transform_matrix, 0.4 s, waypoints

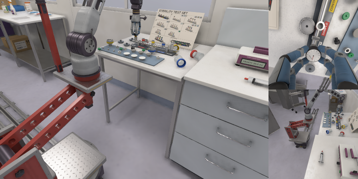R 896 58 966, -1 1 -100, -96 -28 0, 23, tips 19 -19 145, 18 20 146, -18 20 146, -18 -19 146. Base. Camera -240 -769 1316, 67 50 -55, 60 -80 0
matrix: 0.280 -0.960 -0.005 0.896 -0.960 -0.280 0.008 0.058 -0.010 0.003 -1.000 0.966; gripper: 0.023; thumb: 0.019 -0.019 0.145; index: 0.018 0.020 0.146; middle: -0.018 0.020 0.146; ring: -0.018 -0.019 0.146
base: 0.000 0.000 0.000

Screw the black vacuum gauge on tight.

matrix: 0.282 -0.959 -0.006 0.897 -0.959 -0.282 0.007 0.059 -0.009 0.004 -1.000 0.967; gripper: 0.027; thumb: 0.019 -0.021 0.146; index: 0.018 0.022 0.146; middle: -0.018 0.022 0.146; ring: -0.018 -0.021 0.146
